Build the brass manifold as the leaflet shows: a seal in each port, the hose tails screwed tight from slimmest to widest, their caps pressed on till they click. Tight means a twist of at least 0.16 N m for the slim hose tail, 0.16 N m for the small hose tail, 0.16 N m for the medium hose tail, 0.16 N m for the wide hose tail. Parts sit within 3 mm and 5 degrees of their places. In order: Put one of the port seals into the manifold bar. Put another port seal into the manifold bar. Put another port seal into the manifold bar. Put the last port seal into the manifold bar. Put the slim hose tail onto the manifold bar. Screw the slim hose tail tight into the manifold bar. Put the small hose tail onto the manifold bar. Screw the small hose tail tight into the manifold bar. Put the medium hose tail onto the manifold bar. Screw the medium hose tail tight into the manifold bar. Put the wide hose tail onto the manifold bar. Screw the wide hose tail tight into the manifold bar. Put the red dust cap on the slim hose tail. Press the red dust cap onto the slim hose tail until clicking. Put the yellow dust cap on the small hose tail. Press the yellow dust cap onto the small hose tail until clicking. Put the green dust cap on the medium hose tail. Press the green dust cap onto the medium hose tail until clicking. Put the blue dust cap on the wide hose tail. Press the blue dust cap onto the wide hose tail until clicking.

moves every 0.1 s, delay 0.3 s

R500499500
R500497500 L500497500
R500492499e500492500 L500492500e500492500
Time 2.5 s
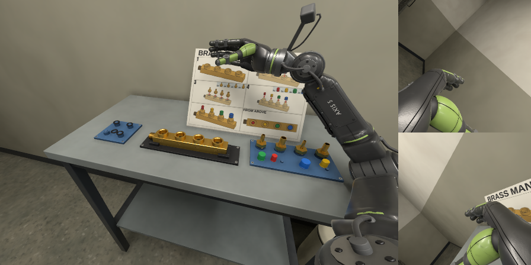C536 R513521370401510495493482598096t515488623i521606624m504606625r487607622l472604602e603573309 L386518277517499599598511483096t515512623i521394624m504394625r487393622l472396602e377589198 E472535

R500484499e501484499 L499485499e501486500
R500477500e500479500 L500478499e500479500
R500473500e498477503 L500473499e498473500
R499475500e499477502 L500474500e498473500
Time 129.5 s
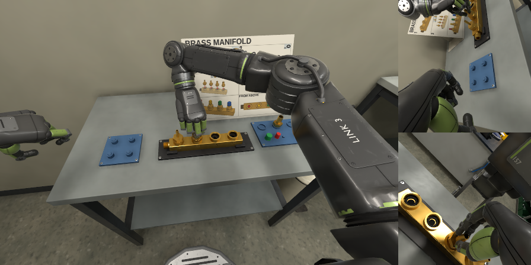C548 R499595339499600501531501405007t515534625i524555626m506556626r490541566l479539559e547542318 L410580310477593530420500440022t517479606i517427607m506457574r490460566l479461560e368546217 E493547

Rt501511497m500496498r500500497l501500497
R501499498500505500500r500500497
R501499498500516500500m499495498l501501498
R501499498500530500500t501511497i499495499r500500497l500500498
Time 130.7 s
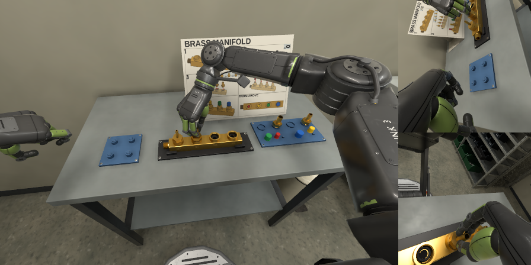C548 R499596339501600501421501439003t513537624i524554625m506556625r491541557l479541552e577541314 L409580310477593530420500440022t517479606i517427607m506457574r490460566l479461560e367546216 E493547

R500499500501544501500e515467484
R500499500501539501500
R500499500500534500500e488452485
R500499500500528500500t505514495r500501499
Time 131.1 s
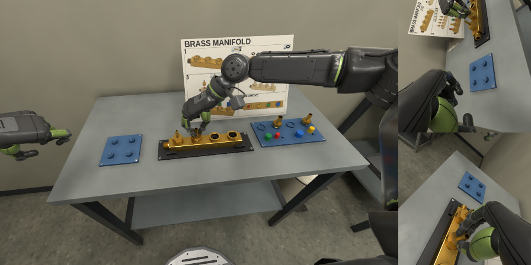C548 R499596339501600500400501509003t513537624i524554625m506556625r490542556l478542551e589530307 L409580310477593530420500440022t517479606i517427607m506457574r490460566l479461560e367546217 E493547

R500500500500524500500
R500499500500523500500e463454484
R501499500500522500500e463461484
R501500500500524499500e477481492
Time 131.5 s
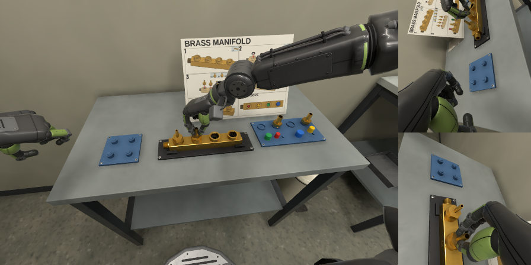C548 R499595339500600500413500550003t513537624i524554625m506556625r490543556l478542551e582511301 L409580310477593530420500440022t517479606i517427607m506457574r490460566l479461560e367546217 E493547

R501500500500529499500e495503503
R501499500501533500500e503515512
R501499501501536500500e500521517
R501499501500544500500e488522519
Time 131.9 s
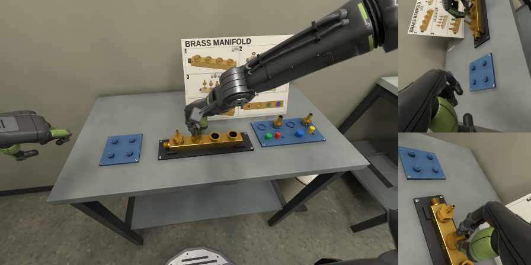C548 R500595339501600499437501578003t514537624i524555625m506557625r490543556l478542551e573502298 L409580310477593530420500440022t517479606i517427607m506457574r490460566l479461560e368546217 E493547

R501499501500551500500
R501499501500555500500e456505511
R501499501501555500500t505514496e461518516
R501499501500556500500e464525516
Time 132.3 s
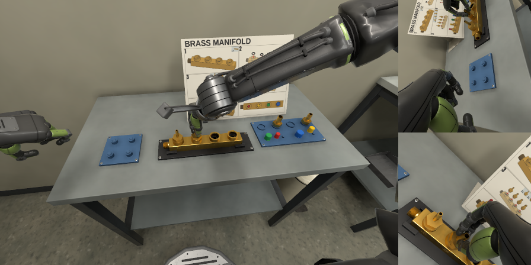C548 R499595339499600499495501600003t514537624i524555625m506556625r490543556l478542551e567509305 L409580310477593530420500440022t517479606i517427607m506457574r490460566l479461560e367546217 E493547

R502499501499556500500
R502499500499556499500
R502499500500554499500e464510501
R502499500500546500500
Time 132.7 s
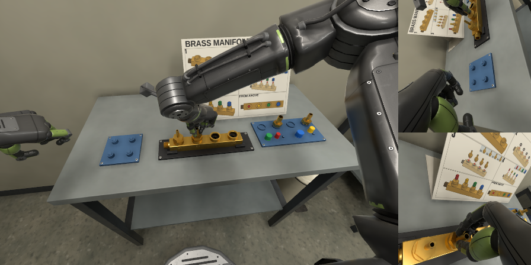C548 R499595339498600500569501572004t514536624i524554625m506556625r490543556l478542551e552516310 L410580310477593530420499440022t517479606i517427607m506457574r490460566l479461560e368546217 E493547

R502499499500534500500
R502499499499519500500
hold
hold
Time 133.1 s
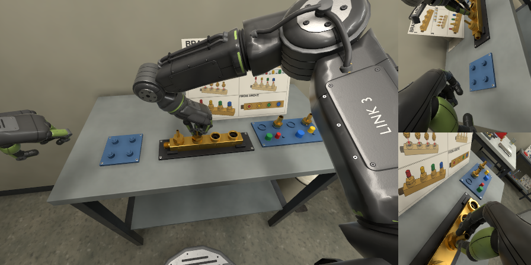C548 R499596339499600501599501514003t514537624i524555625m506556625r490543556l478542551e542521311 L410580310477593530420500440022t517479606i517427607m506457574r490460566l479461560e368546217 E493547

Rt506514495
Rt503507498i499498499m500497499
R503499499499497500500t500499500i500501500m500501500
R503499500499487500500t500498500i500502500m500503500
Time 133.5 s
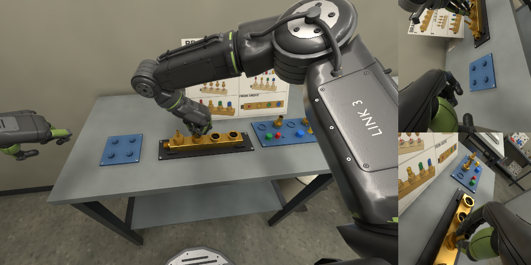C548 R499596339499600501600501508003t515537624i524555625m506556625r490543556l478542551e541522311 L410580310477593530420500440022t517479606i517427607m506457574r490460566l479461560e368546217 E493547

R502499500500475501500t500496500i500504500m500505500e508490497
R502500499500463501500t500490499i500512500m500512500r500499502l500499502
R502500499499454500500t501482499i500518500m500517500r500499504l501497503
R501499499499449500500t501486499r500497505l501498505
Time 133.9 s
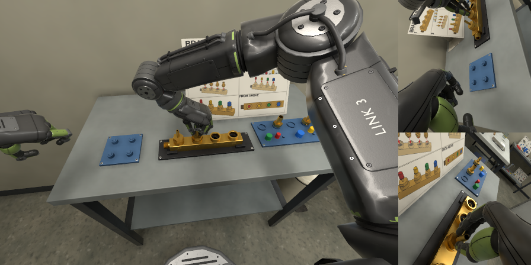C548 R500595339499600501596501527010t514533625i524557625m506559625r490543556l478542551e543519310 L410580310477593530420500440022t517479606i517427607m506457574r490460566l479461560e368546217 E493547

R500498499500448500500t500493500r500499506l500499503e540500502
R500498499500449501500r500500504l500500502
R501499499500449501500r500500504l500500502e546503497
R501499499500449501500r500500502
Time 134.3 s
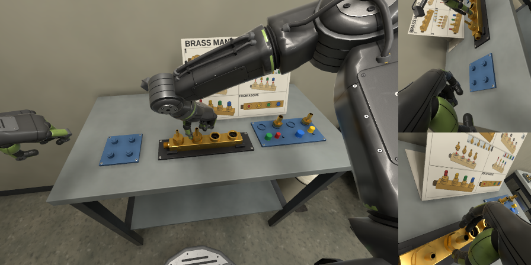C548 R500596339500600499554501584042t515518624i524574625m506575625r490540561l479539556e557516310 L410580310477593530420500440022t517479606i517427607m506457574r490460566l479461560e368546217 E493547

R501499499500449500500r500500502l501500502e546509493
R501499499500451500500e542509491
R501499499500453501500l500500502
R501499500500458501500l500500501
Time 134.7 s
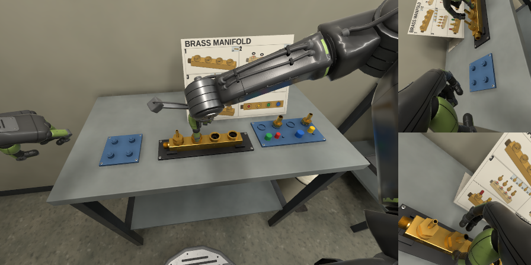C548 R499596339501600499480501598042t515518624i524575625m506576625r490541565l478539558e576519308 L409580310477593530420500440022t517479606i517427607m506457574r490460566l479461560e367546217 E493547

R501499500500464501500e518508496
R501499500500467501500
R501502500500471501500
R501506500500476501500
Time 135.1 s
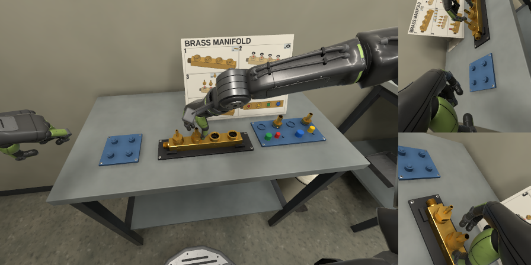C548 R499596339501600500426501567042t515518624i524575625m506576625r490541566l478539559e588523305 L409580310477593530420500440022t517479606i517427607m506457574r490460566l479461560e367546217 E493547

R502508500500483501500
R502508499500489500500
R501506499500494500500
hold
